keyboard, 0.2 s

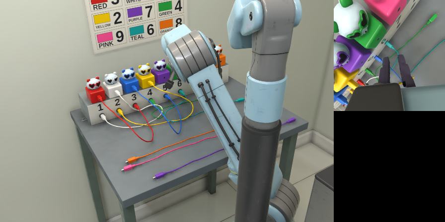R 23 547 1130, 7 86 50, 98 5 -21, 18. Base. Camera 666, -3 52 85, 100 5 0

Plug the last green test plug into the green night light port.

> d35 f11 w14 e11 j1
